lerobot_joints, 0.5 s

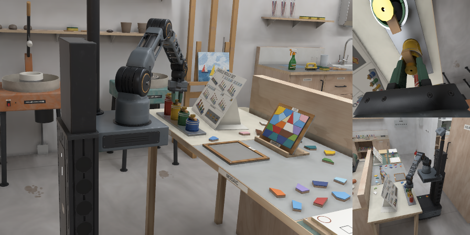R joints -45 45 84 0 51 145, 436 372 970, -1 0 -100, -98 19 1, 24. Torso joints 583. Base. Camera -442 -1441 1426, 42 87 -27, 90 -42 5
{"j1.pos": -44.6, "j2.pos": 44.9, "j3.pos": 84.3, "j4.pos": 0.3, "j5.pos": 51.3, "j6.pos": 145.5, "grip.pos": 26, "t1.pos": 582.8, "forward.pos": 0.0, "left.pos": 0.0, "turn_left.pos": 0.0}

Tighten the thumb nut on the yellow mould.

{"j1.pos": -44.7, "j2.pos": 44.9, "j3.pos": 84.0, "j4.pos": -0.1, "j5.pos": 51.7, "j6.pos": 127.0, "grip.pos": 42, "t1.pos": 583.0, "forward.pos": -0.1, "left.pos": 0.0, "turn_left.pos": 0.0}
